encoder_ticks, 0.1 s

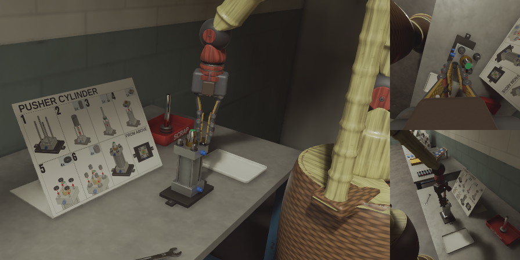R joints -29 -2 37 111 0 34 -108, 404 207 185, 1 0 -100, 69 73 1, 12. Torso joints 265. Base. Camera -470 909 641, 74 -56 -37, -58 -81 9
1720,2022,2468,3308,2047,2436,824,12,265,0,0,2048

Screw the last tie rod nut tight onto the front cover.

1720,2022,2467,3308,2045,2438,939,7,265,0,0,2048
